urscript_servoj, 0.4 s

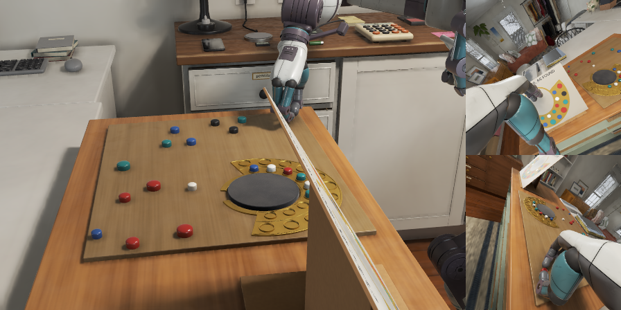R joints 130 66 -90 133 84 -55 14, 585 -138 16, 0 0 -100, 58 82 0, 1, tips 24 40 133, 27 70 135, 9 54 90. L joints 42 87 45 116 93 -103 24, 508 527 321, 0 0 -100, -100 0 0, 119, tips 21 14 152, 30 -130 154, 6 -130 154. Torso joints 268. Base. Camera 858 1009 479, -11 -90 -43, -99 13 -2
servoj([2.2652, 1.1581, -1.5722, 2.3152, 1.4732, -0.9584, 0.2460]) # right
rq_move(252) # right
set_thumb([0.024, 0.040, 0.133]) # right
set_index([0.027, 0.070, 0.135]) # right
set_middle([0.009, 0.054, 0.090]) # right
servoj([0.7267, 1.5188, 0.7869, 2.0160, 1.6293, -1.7940, 0.4193]) # left
rq_move(0) # left
set_thumb([0.021, 0.014, 0.152]) # left
set_index([0.030, -0.130, 0.154]) # left
set_middle([0.006, -0.130, 0.154]) # left
set_torso([0.268])
set_base([0.000, 0.000, 0.0000])

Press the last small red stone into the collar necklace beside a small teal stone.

servoj([2.3173, 1.0104, -1.5624, 2.3156, 1.3585, -1.0313, 0.5510]) # right
rq_move(255) # right
set_thumb([0.025, 0.044, 0.132]) # right
set_index([0.028, 0.066, 0.134]) # right
set_middle([0.009, 0.054, 0.083]) # right
servoj([0.7278, 1.5222, 0.7878, 2.0119, 1.6317, -1.7936, 0.4178]) # left
set_torso([0.266])
set_base([0.000, 0.000, 0.0002])
